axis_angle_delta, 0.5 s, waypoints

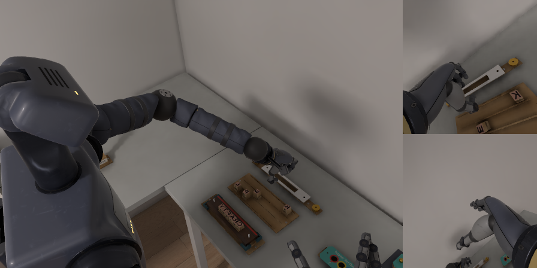R 418 -277 1305, 50 87 3, 85 -50 20, 96, tips 15 -12 123, 21 106 124, 4 106 125, -13 107 122, -28 104 102. L 645 176 888, 0 0 -100, -98 -18 0, 30, tips 16 -16 108, 16 -78 109, 6 -44 74, -10 -40 65, -21 -39 59. Camera 145 -516 1878, 24 70 -67, 90 -42 -12

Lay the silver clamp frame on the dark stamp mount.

right position: 0.0 0.0 0.0
left position: 2.6 0.3 -2.6; rotation: 0.25 -0.97 0.00 0.3; gripper: 2.8; thumb: 0.0 -0.1 -0.2; index: 0.0 0.1 -0.2; middle: 0.0 0.0 0.1; ring: 0.0 0.0 0.1; little: 0.0 0.0 0.0
